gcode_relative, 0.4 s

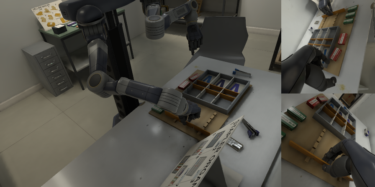R 579 -202 786, 0 0 -100, 1 100 0, 2, tips 15 37 125, 24 54 126, 6 54 126, -10 40 66, -21 39 59. L 359 201 881, 0 0 -100, -70 71 0, 24, tips 15 -20 124, 15 -75 126, 6 -43 75, -10 -40 66, -21 -39 60. Base. Camera 894 -675 1397, -61 50 -61, 72 68 -16

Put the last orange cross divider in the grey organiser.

T1 G91 G1 X0.5 Y0.0 Z3.5 A0.0 B0.0 C0.0 S0.4
T1 M100 (thumb) 1.2 9.0 -3.3
T1 M100 (index) -0.7 -4.6 -2.6
T1 M100 (middle) -0.6 -4.4 -2.8
T1 M100 (ring) 0.1 0.4 -4.5
T1 M100 (little) 0.9 1.2 -3.6
T2 G91 G1 X0.0 Y0.0 Z0.0 A0.0 B0.0 C0.0 S23.7
